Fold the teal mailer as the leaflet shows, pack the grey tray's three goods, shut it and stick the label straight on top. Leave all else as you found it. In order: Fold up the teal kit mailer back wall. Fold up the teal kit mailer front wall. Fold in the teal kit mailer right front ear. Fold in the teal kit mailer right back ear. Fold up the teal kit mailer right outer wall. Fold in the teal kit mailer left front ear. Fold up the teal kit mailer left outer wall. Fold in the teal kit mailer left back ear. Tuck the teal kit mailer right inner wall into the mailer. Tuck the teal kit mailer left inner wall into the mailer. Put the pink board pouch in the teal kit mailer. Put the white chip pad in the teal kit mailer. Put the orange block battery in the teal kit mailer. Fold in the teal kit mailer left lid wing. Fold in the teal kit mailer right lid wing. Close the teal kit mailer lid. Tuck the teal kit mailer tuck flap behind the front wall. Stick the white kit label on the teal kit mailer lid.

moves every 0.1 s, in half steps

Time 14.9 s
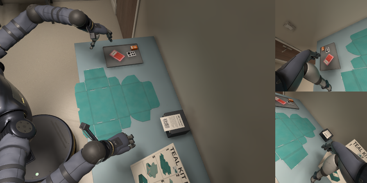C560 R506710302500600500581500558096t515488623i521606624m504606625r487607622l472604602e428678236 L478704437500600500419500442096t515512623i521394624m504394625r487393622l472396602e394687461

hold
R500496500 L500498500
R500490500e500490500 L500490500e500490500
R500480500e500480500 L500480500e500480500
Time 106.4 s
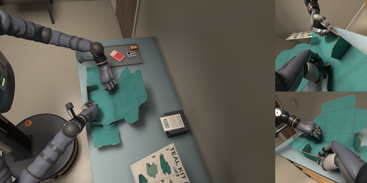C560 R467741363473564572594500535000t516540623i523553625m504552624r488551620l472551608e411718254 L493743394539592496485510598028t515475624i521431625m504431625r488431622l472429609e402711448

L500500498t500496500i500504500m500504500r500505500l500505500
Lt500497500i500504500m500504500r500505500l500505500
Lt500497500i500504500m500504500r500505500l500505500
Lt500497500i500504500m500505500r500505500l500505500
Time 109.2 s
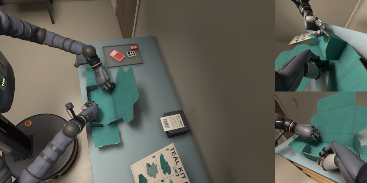C560 R467741363473564572594500535000t515540623i521552624m504552624r487551620l472551608e412718254 L491744393557582500487509599000t517460623i523448625m505448624r488449621l473450609e392715450

L488510499505500470500
L488510497505500470500
L486510498505500472500
L488512499505500472500
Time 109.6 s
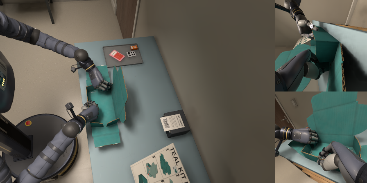C560 R467741363473564572594500535000t515540623i521552624m504552624r487551620l472551608e412718254 L489745392573568503489507599000t517460623i523448625m505448624r488449621l473450609e383717450

L490512498505500472500
L490510498504500478500
L494508499502500486500
L498506500
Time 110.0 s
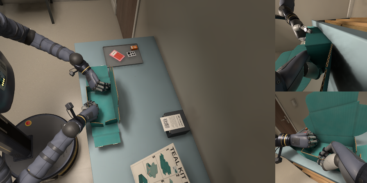C560 R467741363473564572594500535000t515539623i521552624m504552624r487551620l472551608e412718254 L487746392583555505490506599000t517460623i523448625m505448624r488449621l473450609e377719450

L498506500500500498500t501473487i497519490r501505498
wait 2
Rt501523490i499487494m501494497
Rt500510497i500495498m500498499r500499500
Rt500499500i500501500m500501500r500501500
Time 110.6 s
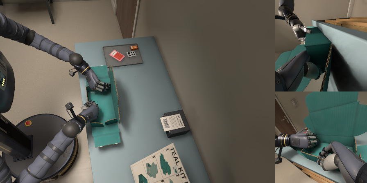C560 R467741363473564572594500535000t515539624i521552625m504552624r487551620l472551608e412718254 L487746392583555505490506599000t516460623i520448625m505448624r488449622l473450609e377719450

Rt500498500i500502500m500502500r500502500l500502500
Rt500498500i500503500m500503500r500504500l500504500
Rt500497500i500504500m500504500r500504500l500505500
Rt500490500i500511500m500511500r500512501l499511501
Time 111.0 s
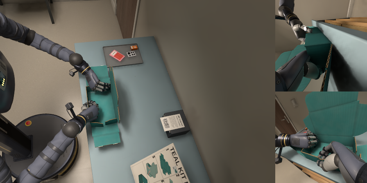C560 R467741363473564572594500535005t515536624i521556625m504556624r487555620l472555608e412718254 L487746392583555505490506599000t516460623i520448625m505448624r488449622l473450609e377719450

Rt500482501i500517501m500519501r500518501l499521501
Rt500476500i500523501m500521501r500521502l501523502
Rt500480500i500521500m500515501r500522501l501523500
Rm500513500r500513500
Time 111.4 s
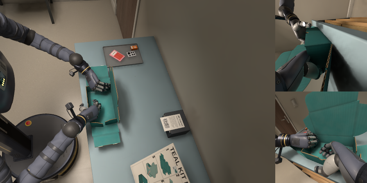C560 R467741363473564572594500535052t515512624i521580626m504578625r487579622l472582610e412718254 L487746392583555505490506599000t516460623i520448625m505448624r488449622l473450609e377719450

Ri500506500r500508500l500507499
hold
hold
Lt501474487
R500496498
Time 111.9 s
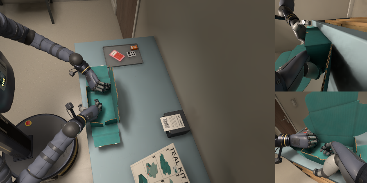C560 R467741363473564572594500535064t515507624i521586626m504586625r487587622l472589609e412718254 L487746392583555505490506599000t516460623i520448625m505448624r488449622l473450609e377719450

R501490494
R503470488
R503448482
R507440473497494495500
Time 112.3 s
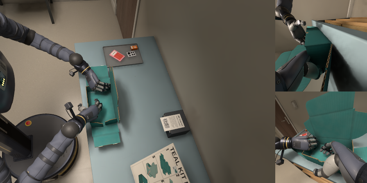C560 R467735361473564572594500535064t515507624i521586626m504586625r487587622l472589609e413716252 L487746392583555505490506599000t516460623i520448625m505448624r488449622l473450609e377719450

R513444466493484488500
R518458463490476483500
R518472463488472481500
R518478463488472481500
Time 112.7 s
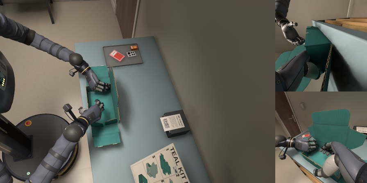C560 R470726353471572563587492549064t515507624i521586626m504586625r487587622l472589609e422706243 L487746392583555505490506599000t516460623i520448625m505448624r488449622l473450609e377719450

R515478465488472481500
R515478465489470479500
R515478465489470479500
R516480463489472479500 Lt500474488m500507497r501506497
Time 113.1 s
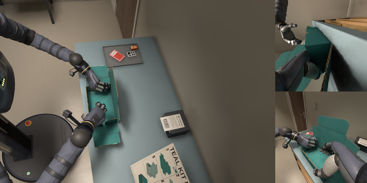C560 R474721345471582549572485568064t515507624i521586626m504586625r487587622l472589609e429695237 L487746392583555505490506599000t516460623i520448625m505448624r488449622l473450609e377719450

R516482461489472479500
R519484457493470478500
R520486454497470479500
R520490445502472478500
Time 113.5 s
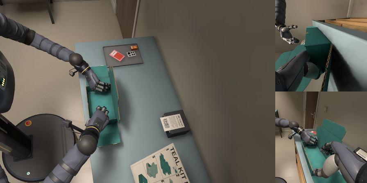C560 R478718335475589539552479582064t515507624i521586626m504586625r487587622l472589609e430689233 L487746392583555505490506599000t515460623i520448625m505448625r488449622l473450609e377719450

R521494441506472477500
R522496438508472477500
R522498438508472477500
R522500438510472476500
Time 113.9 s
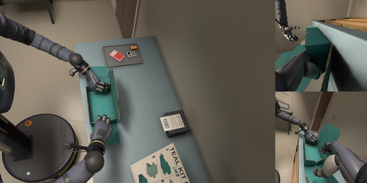C560 R483717321483590539530467589064t515507624i521586626m504586625r487587622l472589609e427686230 L487746392583555505490506599000t515460623i520448625m505448625r488449622l473450609e377719450

R524502438510470476500
R527508437510470478500
R529516433511472480500
R531532434515476483500
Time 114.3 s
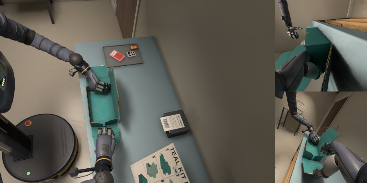C560 R489718307489589545504456590064t515507624i521586626m504586625r487587622l472589609e426689231 L487746392583555505490506599000t515460623i520448625m505448625r488449622l473450609e377719450

R533550436518478486500
R531558444519482490500
R529558452518484492500
R521544468512490495500
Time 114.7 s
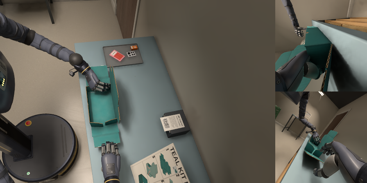C560 R495729295490582556488443581064t515507624i521586626m504586625r487587622l472589609e430696238 L487746392583555505490506599000t515460623i520448625m505448625r488449622l473450609e376719450

R510524486504494499500
R503510497
hold
hold
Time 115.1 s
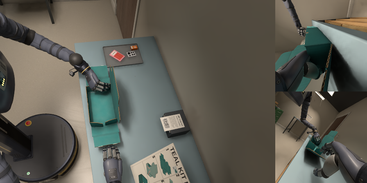C560 R497732293489581558485441579064t515507624i521586626m504586625r487587622l472589609e433698241 L487746392583555505490506599000t515460623i520448625m505448625r488449622l473450609e377719450

R505528503512498501500
R511554507520496503500
R508556508504496501500
R504540507483498496500
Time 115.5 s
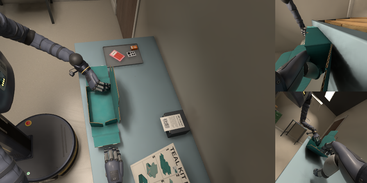C560 R498740294487576563484435575064t515507624i521586626m504586625r487587622l472589609e437701248 L487746392583555505490506599000t515460623i520448625m505448625r488449622l473450609e376719450

R496522516477500494500
R493510529482500497500
R492500531500500502500
R496492526517500504500
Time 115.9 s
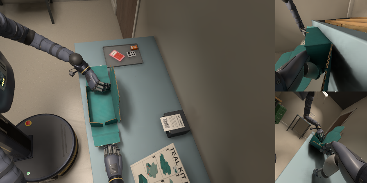C560 R497743298488583555483444581063t515507624i521586626m504584625r487587622l472589609e435702247 L487746392583555505490506599000t515460623i520448625m505448625r488449621l473450609e376719450

R496492524526500504500 Lt501474488r500504498
R495488528526500504500m501503501
R492478539516500504500e495508505
R490470549m500502500
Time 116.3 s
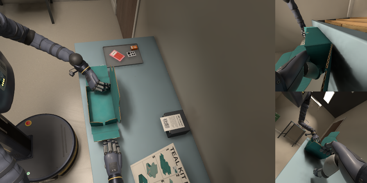C560 R496739304486572568485430570065t515507624i521586626m505587625r487587622l472589609e435705250 L487746392583555505490506599000t515460623i520448625m505448625r488449621l473450609e376719450

R488474548501498502500
R488480547
R492478541504500501500m500499500
R492478539
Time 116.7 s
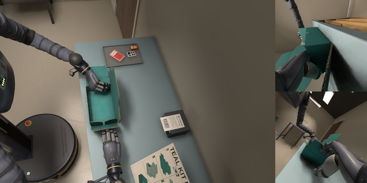C560 R494733314485570569485429569065t515507624i521586626m504587625r487587622l472589609e433706250 L487746392583555505490506599000t515460623i520448625m505448625r487449622l473450609e376719450

R491484543506500501500
R490488547506500501500
R491490549506500501500
R490492549504500499500
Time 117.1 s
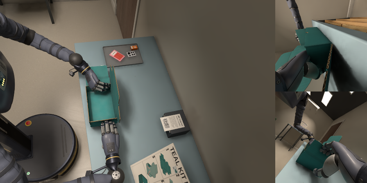C560 R491730324484568572486426566064t515507624i521586626m504587625r487587622l472589609e432709253 L487746392583555505490506599000t515460623i520448625m505448625r487449621l473450609e376719450

R490498547504500501500
R490506547506500501500e498512516
R491510545i500501500
R491512545
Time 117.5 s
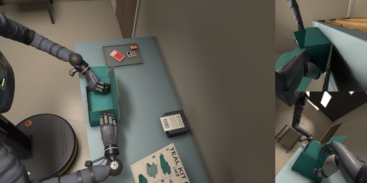C560 R489731334484565574486424564064t515507624i521585626m504587625r487587622l472589609e432712256 L487746392583555505490506599000t515460623i520448625m505448625r488449621l473450609e376719450

R491518543492500498500
R492524539481500495500
R495524530471502493500
R497522518470502495500
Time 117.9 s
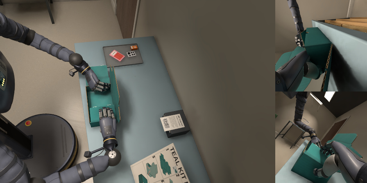C560 R488735342486574565484433573064t515507624i521586626m504586625r487587622l472589609e433712258 L487746392583555505490506599000t515460623i520448625m505448625r487449621l473450609e376719450

R500518508480500497500
R499514504
R500510502
Rm500500501
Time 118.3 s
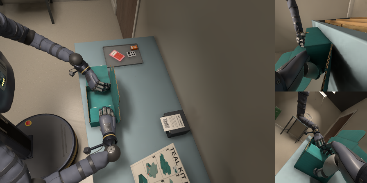C560 R487739343487580559483440578065t515507624i521586626m504587625r487587622l472589609e434711258 L487746392583555505490506599000t515460623i520448625m505448625r487449621l473450609e376719450

hold
hold
R500502506486500497500t500509500i500501500r500492500l500493500
R499506510473500493500t500513500r500489500l500489500
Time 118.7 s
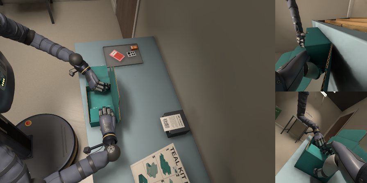C560 R487739343488582556483443580063t515509624i521587626m504587626r487585622l472586610e434711257 L487746392583555505490506599000t515460623i520448625m505448625r487449621l473450609e376719450

R499504510471500491500t500512500m500500499r500488500l500490499
R500504508480500489500t500506500i500496500m500498499r500501499l500503499
R500504506485500488500
R501506504485502488500
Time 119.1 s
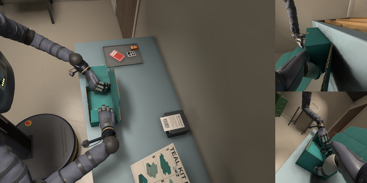C560 R487740344495591541479459589058t515513625i521585626m504586625r487580621l472582609e437708256 L487746392583555505490506599000t515460623i520448625m505448625r487449621l473450609e376719450

R503508505479502484500t500506499i500496500m500497500r501499500l500499500
R505512505474502479500t500506499i500496500m500497500r501499500
R505514505471504478500t499506499i500496500m500497500l500497500
R505516503472504479500t499505500i500495500m500497500r500499500l500497500e514484493
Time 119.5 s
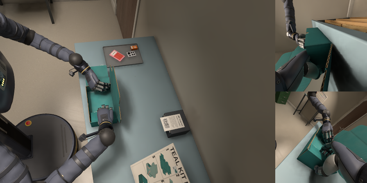C560 R488742344507596526476476594052t516516624i521583625m504583625r488580621l472582609e439705254 L487746392583555505490506599000t515460623i520448625m505448625r488449621l473450609e376719450

R508514502483504479500t499505500m500497500l500497500
R509512498492502482500t499505500i500496500m500497500 Lt501475489i499520490m500507496
R507512496496502483500t499505500i500495500m500497500l500498500
R507512496498502483500l500498500
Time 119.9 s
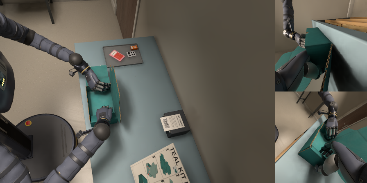C560 R490745344523596515477491597044t515521624i522580626m504579625r488579621l472578609e439704253 L487746392583555505490506599000t515460623i521448625m504449625r488449621l473450609e376719450

R507512496500502484500t500504499i499494499m500497500l500497500
R508510494500500484500t500504499i499494499m500497500l500497500
R508508494502500484500l500497500
R508508494504500483500t500503500m500498500
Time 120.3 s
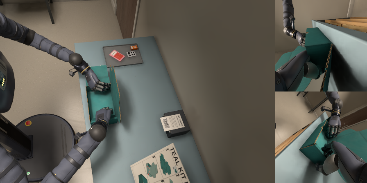C560 R492747343535593515476493597036t515525623i521576625m504576625r488579621l472575609e436704251 L487746392583555505490506599000t515460624i521448625m504449625r488449621l473450609e376719450

R508508494503500482500t500503500i500496500l500498500
R506508493502500484500m500498500
R506506493502502486500t500503500i500495500m500498500r500499500l501498500
R505504495501502490500t500504500i500494500m500497500l501498500
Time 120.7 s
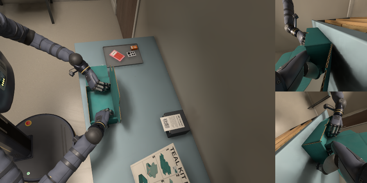C560 R494748342546587517476494597031t515528623i521574625m504573625r488579621l472573609e433705248 L487746392583555505490506599000t515460624i521448625m504449625r488449621l473450609e376719450

Rt500505499i500494500l500498500
Rt500506498i500493499m500497499r500499500l500497500
R500500500t501507498i500492498m500496499l500497500 L500500500500500500500
Rt501507498i499491498r500499500
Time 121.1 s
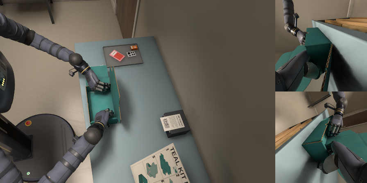C560 R494748342548586516476495597024t516533623i521572625m504570624r488578621l472569609e432705248 L487746392583556505490506599000t515461624i521448625m504449625r487449621l473450609e376719450

Rt501508498r500498500
Rt501509498m500498500
R500500500t501511497i500491499m500497500r500498500l500499500
Rt501512496i500490498r500498500
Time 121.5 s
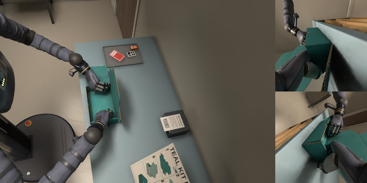C560 R494748341548586516476495597022t515533623i521571625m504569625r488576621l472568609e432705248 L487746392583555505490506599000t515461624i521448625m504449625r487449621l473450609e376719450

R502502499501500496500t501513496i500489498m500496499r500498500l500498500
R503506497501500490500t501515495i500488497m500495498r500498500
R503506497502500486500t501515495r500498500
R503504497502500486500t502516495i499487497r500498500
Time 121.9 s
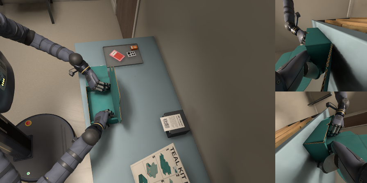C560 R494748341554582518476495597020t515534623i521571625m504568625r488573621l472566609e431705247 L487746392583556506489506599000t515461624i521448625m504449625r487449621l473450609e376719450

Rt502517494i499486497m500495499r500497500
R504504499499500496500t502518494m500494499
Rt502518493i500485496m500494498r500497500
Rt502519492i499484496m500493498r500497500
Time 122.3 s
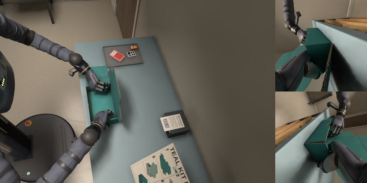C560 R495748341556581518475496597020t515535623i521570625m504568625r488570621l472566609e430705246 L487746392583556506489506599000t515461624i521448625m504449625r487449621l473450609e376719450

Rt502521491i499482495m500492497r500497499l500499500
Rt502522491r500497499
Rt503523490i500482495m501492497r500497500
hold
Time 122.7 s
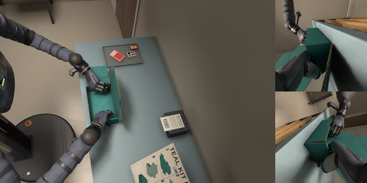C560 R495748341556581518475496597018t515536622i521569625m504567625r488566621l472565609e430705246 L487746392583556506489506599000t515461624i521448625m504449625r488449621l473450609e376719450

Rt503525489i499481495m501491497r500498500
Rt503525489i499482495r500497499l500499500
hold
Rt503525489m500493498r500498500l500498500
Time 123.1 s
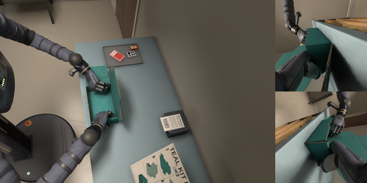C560 R495748341556581518475496597010t515539622i521563624m504563623r488563620l472565609e430705246 L487746392583556506489506599000t515461624i521448625m504449625r488449621l473450609e376719450

hold
Rt503524489m500494499r500499500l500498500
R499500506502500500500i499489497m500494498r500498500l500498500
Ri499488497m500493498
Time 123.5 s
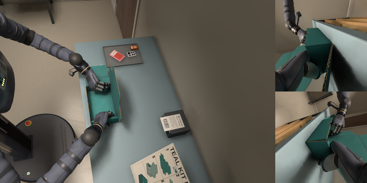C560 R495749341556581518476496597004t515542621i520560624m504561624r488563621l472563609e430705246 L487746392583555506489506599000t515461624i521448625m504449624r488450621l473450609e376719450

R499500504t503522489
Rt503523489i500488496m500493498r500498499l501498500
Ri500487496
Rt504524489
R499502504502500492500
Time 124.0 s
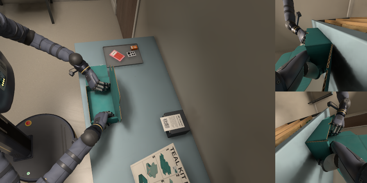C560 R495748341556581518475496597004t515541622i521560625m504561624r488562620l472562609e430705246 L487746392583555506489506599000t515461624i521448625m504449624r488450621l473450609e376719450

R499506504505500479500 Lt501474488r500502499
R499512506506500475500
R499518506504500483500
R499522504502500492500t504523489i500489496r500499500l500498499
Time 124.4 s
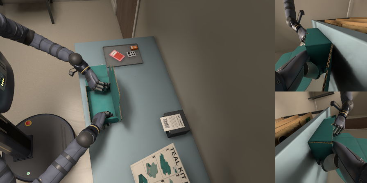C560 R495748341567572520475496597004t515541622i521559625m504561624r488562620l473562609e425706245 L487746392583555506489506599000t516461624i521448625m504449624r487450621l473450609e376719450

Ri499488495
hold
hold
R501526502t502513495i500493498m500497499l500499500
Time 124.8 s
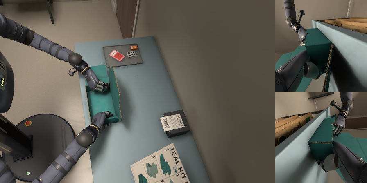C560 R495749341566572520475496597004t515541622i520559624m504560624r488562621l472562609e426706245 L487746392583555506489506599000t516461624i521448625m504449624r487450621l473450609e376719450

R501530502t500501500i501499500m500499500r500499500l501500500
R501534502t500499500i501501500m500501500r500502500l500501500
R501534502500500494500t501498500i500503500m500503500r500503500l500503500
R500532498t501498499i500505500m500505500r500505500l500505500
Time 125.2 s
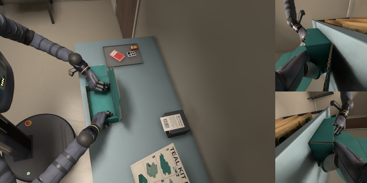C560 R495749342566573520475495597010t513536623i521560624m504562624r488563621l472563609e426707246 L487746392583555506489506599000t516461624i521448625m504449624r487450621l473450609e376719450

R500532498i500502500m500502500r500501500
Rr500499500l500502500
hold
Rt502502499
hold
Rt502495502i500500501m500497501r500498501l500496500 Lt500480492i499516492m500505497
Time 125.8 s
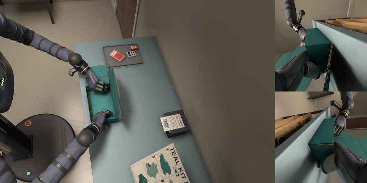C560 R495750342566573520476495597014t514534622i521562624m504564624r488564621l473567609e426707246 L487746392583555506489506599000t516461624i521448625m504449624r487450621l473450609e376719450

R501524494t501494502i500499501r500497501l500495500 L505500497499498504500t500493498i500505498m500502499r500501500
R501518494i500498501m500496501r500496501l500495500 L505496497499494506500t500501500i501499500m500499500r500499500l500499500
R503514495i500497501m500496500r500496500l500496500 L503494497498494508500t501502500i502498500m500498500r500498500l500497500
R501510496t499500500m500499499r500497500 L500492498497494512500t500503500i500497500m500497500r500496500l500496500
